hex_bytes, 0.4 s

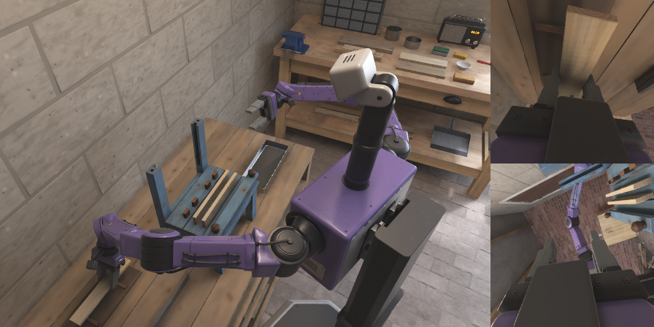R 25 796 1067, -62 3 -78, 17 98 -10, 56. L -448 1104 602, -16 93 -34, 91 0 -42, 39. Base. Camera 1196, 0 69 72, 100 0 0

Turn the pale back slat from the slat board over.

84D8708F0787787B796667A9A8C40480580D80AB0B800800800
